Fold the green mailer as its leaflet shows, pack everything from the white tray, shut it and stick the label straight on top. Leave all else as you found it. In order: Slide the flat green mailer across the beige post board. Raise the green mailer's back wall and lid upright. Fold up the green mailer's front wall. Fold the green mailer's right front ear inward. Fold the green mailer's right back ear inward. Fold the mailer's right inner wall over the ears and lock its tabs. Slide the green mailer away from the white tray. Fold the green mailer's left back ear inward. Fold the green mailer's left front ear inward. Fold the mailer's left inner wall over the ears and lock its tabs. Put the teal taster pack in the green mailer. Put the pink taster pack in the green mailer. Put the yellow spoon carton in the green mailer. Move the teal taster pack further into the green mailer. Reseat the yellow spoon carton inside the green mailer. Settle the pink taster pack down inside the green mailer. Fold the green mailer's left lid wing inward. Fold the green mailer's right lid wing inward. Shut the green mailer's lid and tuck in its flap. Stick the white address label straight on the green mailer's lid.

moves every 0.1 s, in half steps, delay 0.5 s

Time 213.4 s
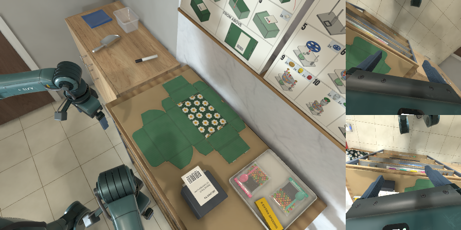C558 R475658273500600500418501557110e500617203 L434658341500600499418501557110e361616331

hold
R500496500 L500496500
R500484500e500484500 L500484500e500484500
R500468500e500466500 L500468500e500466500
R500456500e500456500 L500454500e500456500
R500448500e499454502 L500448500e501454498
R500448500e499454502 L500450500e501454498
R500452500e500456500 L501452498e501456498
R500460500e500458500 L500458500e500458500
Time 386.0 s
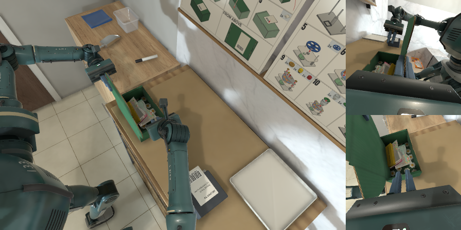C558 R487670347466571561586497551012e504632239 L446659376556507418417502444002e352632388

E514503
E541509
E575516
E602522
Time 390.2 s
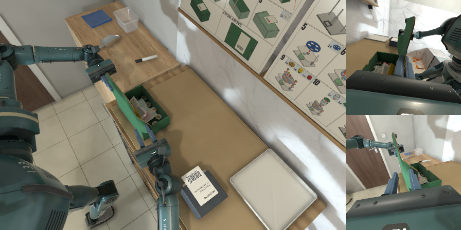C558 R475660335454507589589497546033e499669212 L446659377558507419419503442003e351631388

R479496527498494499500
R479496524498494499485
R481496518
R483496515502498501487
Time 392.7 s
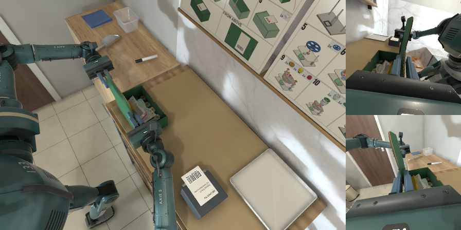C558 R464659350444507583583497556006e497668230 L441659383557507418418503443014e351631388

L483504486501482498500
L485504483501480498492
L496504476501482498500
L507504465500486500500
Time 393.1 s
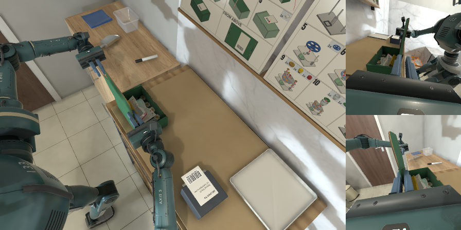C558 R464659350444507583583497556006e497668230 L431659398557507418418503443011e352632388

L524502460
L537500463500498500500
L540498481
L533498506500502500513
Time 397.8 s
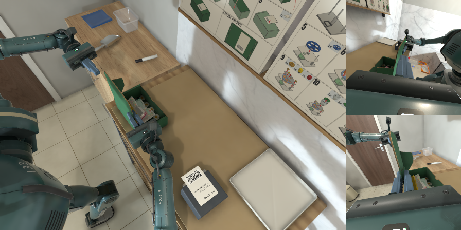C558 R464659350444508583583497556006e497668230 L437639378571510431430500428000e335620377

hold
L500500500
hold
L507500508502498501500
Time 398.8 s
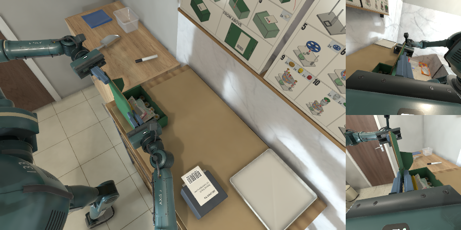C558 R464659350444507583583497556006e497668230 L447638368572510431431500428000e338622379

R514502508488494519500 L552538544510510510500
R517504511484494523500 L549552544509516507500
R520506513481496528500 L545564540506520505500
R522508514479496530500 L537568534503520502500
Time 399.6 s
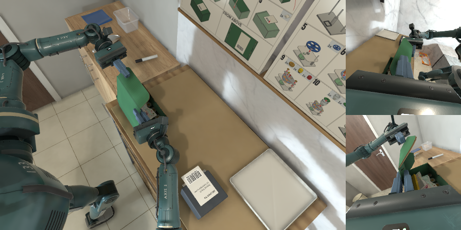C558 R470660354444508583582523553006e498665234 L464644380562526426423500436000e361635391

R519514515482500526500 L505554504489512494500
R513508510488500516500 L500538500492508497500
hold
L498510496
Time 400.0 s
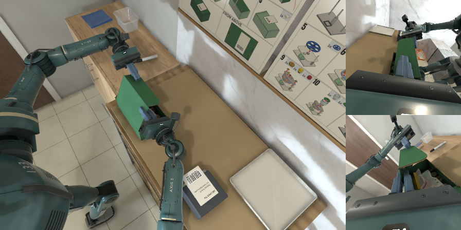C558 R474662357441508581573548548006e497664239 L471656386550525417414500448000e378645394

hold
hold
hold
R508510506494502511500 L506514499500500497500
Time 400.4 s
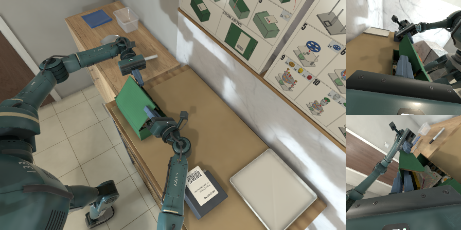C558 R478665360439509579562567540006e495663243 L473666387544516412410500456000e387652392

R515520510487502523500 L512526501498500496500
R519526512482502529500 L514536501497502498500
R517528514479502530500 L513540503496504499500
R513528513479504530500 L510542503494504501500
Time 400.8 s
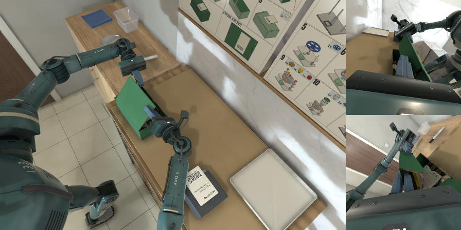C558 R478665360439509579562568540006e495663243 L473666387544516411410500456000e388652392

R511528511481504528500 L507542501494502501500
R510524510484504523500 L506536499
R507518508489502517500 L503528500
R503510505494502511500 L501518498
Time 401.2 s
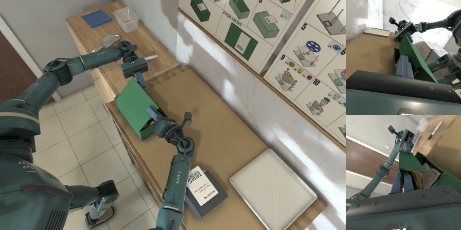C558 R481669361438507578552578534006e494663246 L475670388544514411410502456000e391654391

L500508497500502500500
R502500504 L498504496
hold
hold
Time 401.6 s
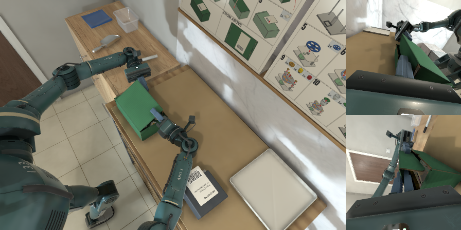C558 R483674363436506577536591522006e491663251 L477678389543510411410500456000e398658389

hold
hold
hold
L509494507509492507500
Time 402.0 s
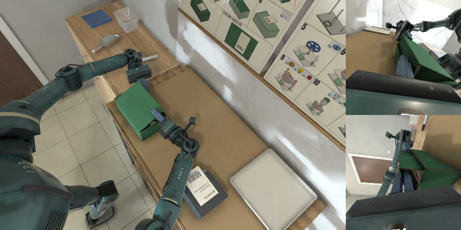C558 R484675363436506576531593519006e490663252 L477680389543510410410500456000e400659389

L519480515519484512500
L508458506517484511500e444458520
R497502500500502500500 L493444492514486508500
L485440483512488507500
R500502500 L480444480512488507500
L459478468515484510500
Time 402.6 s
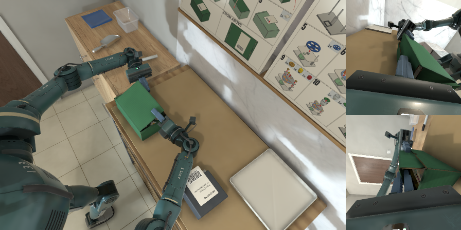C558 R484675363436505577531593520006e490663252 L479679391547515413412499453000e399658389

L441518456519480512500
L449544465519480515500
R500502500498500499512 L474550482517480514500
R502502501488504493500 L492534494511488509500
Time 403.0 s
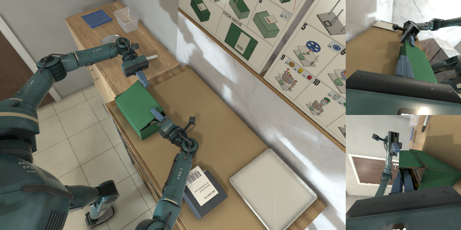C558 R484675364437506578532593519006e490663252 L478667389554527420417499444000e386650393

R502502501478510486525 L496514499
R499498502476512481500
R499500502476510481518
R499500502476510481500
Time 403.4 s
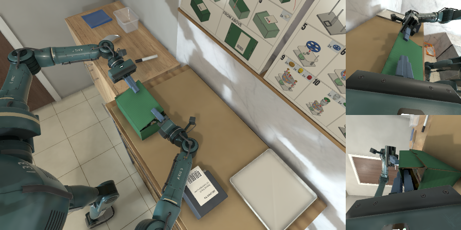C558 R484675364437506578532593519006e490663252 L468672381561542433427499432000e365640392

R503498500478510483500
R512490481487508490500
R525480461
R533474445500500500500
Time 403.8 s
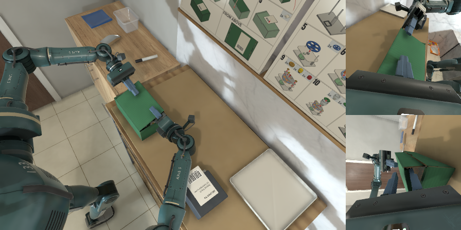C558 R484676364444524579543590503036e495658248 L467674381563546437429500429000e362638392

R536470442e525476446
R532474446e520480449
R527476455
R515488474
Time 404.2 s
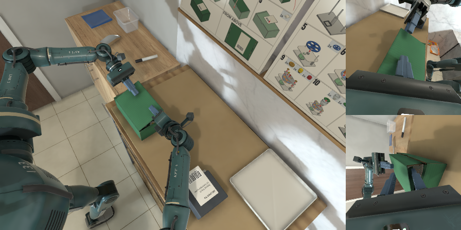C558 R485675361452539579551585489042e499648245 L467674381563545437429500429000e362638392

hold
hold
hold
R499500492502512501500 L500508500502504501500
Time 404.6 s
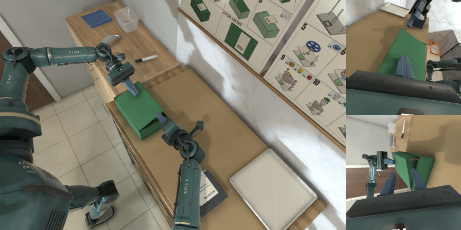C558 R493669349452539579551585489042e504644233 L467674381563546437429500429000e362638392

R497502485506526502500 L502512501502506501500
R498502480509532505500 L500514503502508501500
R496502479509530505497 L500514503500508503500
R496502479509530505500 L500512503500506503500
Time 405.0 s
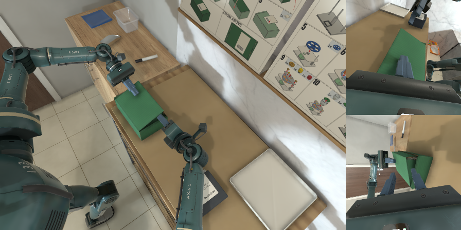C558 R494668347452539579551585489042e505643230 L467674381563546437429500429000e362638392

R496500479509530505500 L502510501502504501500
R496500479509530505500 L503510502500504500500
R496500479508530503500 L503512502500504500500
R498502480508530503500 L503512502502504501500
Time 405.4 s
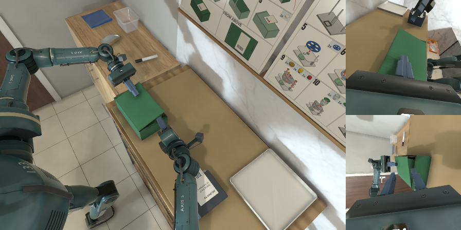C558 R493668344466534588547587484042e507642222 L467676382560547435426501432000e364639392

R499502479509530505500 L502510501502504501500
R501502476509532505497 L502510501500504500500
R501502476509532505500 L502512501500504500500
R501504476508530503500 L502510501500504500500
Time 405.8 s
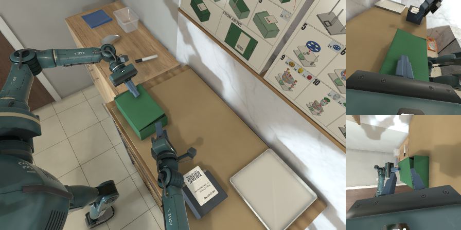C558 R492668339486527595539590480039e508633215 L468678382557547433424500435000e366641392

R504506472508530503500 L502508501502504501500
R504504472509532505500e501506511 L500506500
R504506472509532505500e501512518 L500506500500502500500
R507506472508530503500 L500508500
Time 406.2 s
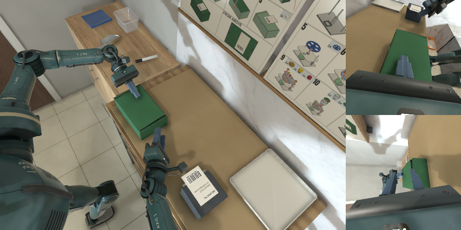C558 R492669334508521598532592478036e507620217 L468680382555548432422500437000e368643393

R509506469509530505497 L500508500
R510508467509532505500 L500512500
R510508467508532503500 L500514500
R510508467508532503500
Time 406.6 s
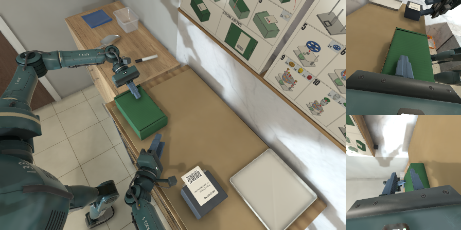C558 R493670328529516594523595477036e507620220 L468682382553548431421500439000e370644393

R513508467509530505500e498534516
R514510466509530505500e499530514
R516512464509532505497
R514510466509532505500
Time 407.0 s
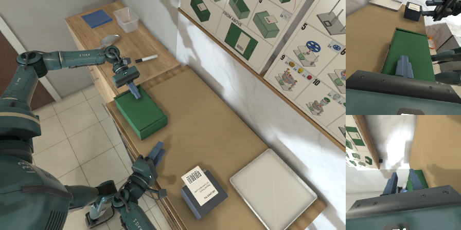C558 R495671321550511586515596479033e507626222 L468682382554547430420501439000e370644393

R514512463509532505500
R514512463508530503500
R514512463506530505500
R514510463509532505500
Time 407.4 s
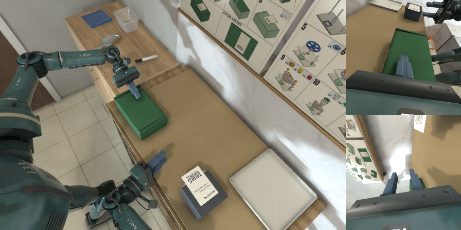C558 R497673313568508573508598482033e507633225 L468682382554547430420501439000e370645393

R513512464509530505500
R510512467509528505497e483590474
R510510467508528503497e464638446
R511510473503520502500e466604456
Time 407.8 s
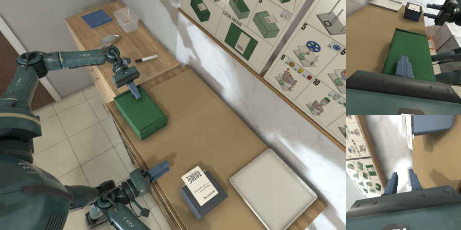C558 R500675305582507556501599487030e506642227 L468682382554547430420501439000e370645393

R507504488500508500500e483542479
hold
hold
hold
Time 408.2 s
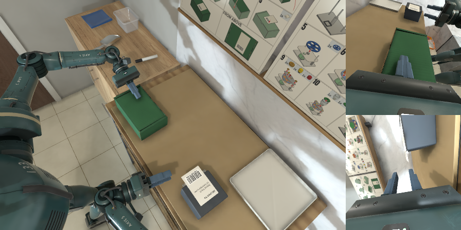C558 R502678297593507537495600495027e504654226 L468682383554547430420501439000e370645393

hold
hold
hold
R500502503
hold
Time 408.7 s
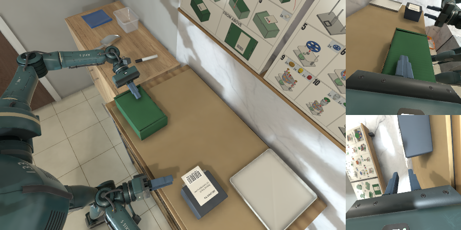C558 R503678295595507531494600496027e500667220 L468682382554547430420501439000e370644393

hold
R502500501
hold
R503502502
R519512508e494516485 L497496500
R537522514500502500497e487530477 L499476502
R544520515e490520480 L506456505506502505500
R543510513500500500496 L511450509511502509500
R541506512 L516456515514502511500
R539504512 L520466520517504514500
R522502507 L514480514513502510500
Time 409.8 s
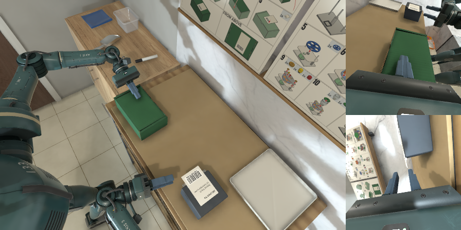C558 R505679296595507531494600496027e499669219 L468682383553547430420500439000e370644393

R509500502 L506494505
hold
R500500500500500500488
hold
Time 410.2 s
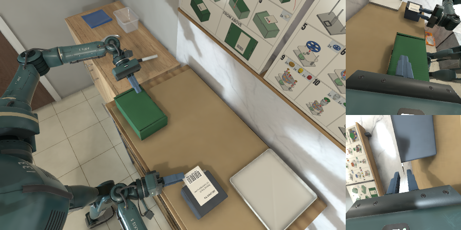C558 R514682299595507530494600496020e498671216 L470672384550555433419500441000e373642393

L500500500
hold
R500500500500500500494
hold
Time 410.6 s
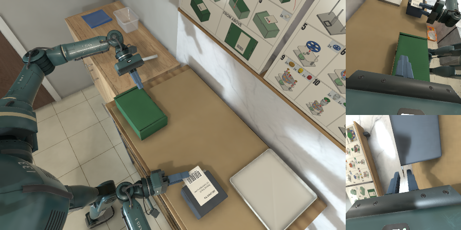C558 R517682300595507531494600496020e498670216 L472670386546561435419500442000e377642394

hold
hold
hold
hold
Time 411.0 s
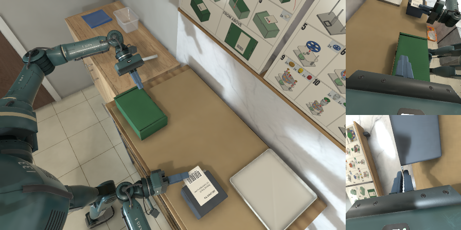C558 R517682300595507531494600496006e498670216 L472670386546561435419500442000e377642394

R498502499
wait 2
R491480508500498500500
R485454519500496500500
R479424527500488500500
R481410528500478500500e523454500
R475418539500466500500e525448491
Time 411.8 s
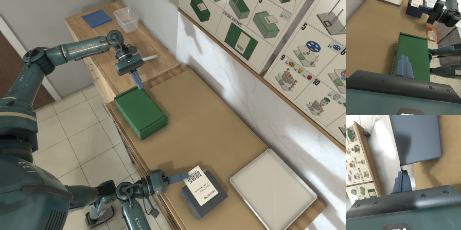C558 R517682300595507531494600496000e498670216 L472670386546561435419500442000e377642394

R463436550500456500500
R453466560500452500500
R449488565500450500500
R448500566500448500500e506482489
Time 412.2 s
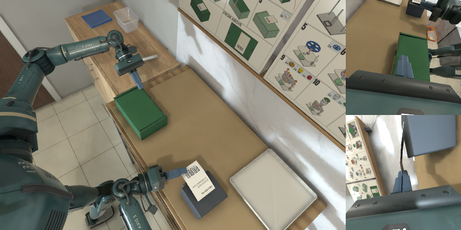C558 R515673303594507535494600496000e500667218 L472670386546560435419500442000e377642394

R448502566500448500500e507478491
R445504566500448500500e505480497
R444504565500448500500e504484501
R443504562500448500500e505486504
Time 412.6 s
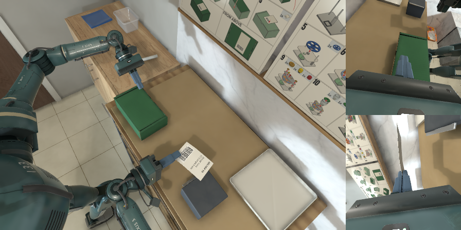C558 R507660313579507560496600494000e504658216 L472670386546561435419500442000e377642394

R443506562500448500500e503486515
R445512561500450500500e501492521
R445518561500448500500e498500529
R443524560500448500500
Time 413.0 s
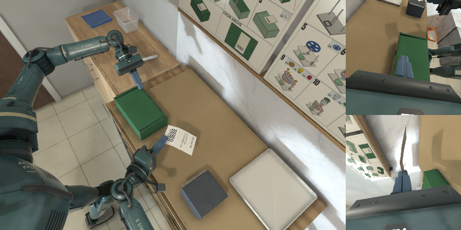C558 R496660327551507586498600493000e505654215 L472670386546561435419500442000e377642394

R444530558499448502500
R444532555499450502500
R448532550500452500500
R467520530500470500500
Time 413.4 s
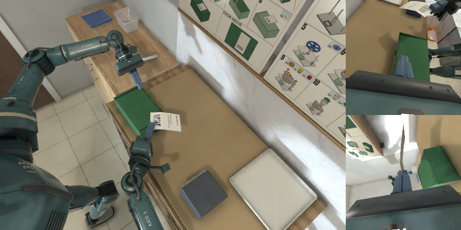C558 R484661340516507598501600493000e506652218 L472670386546561435419500442000e377642394

R488508509
R497500500500498500500
hold
R500500500
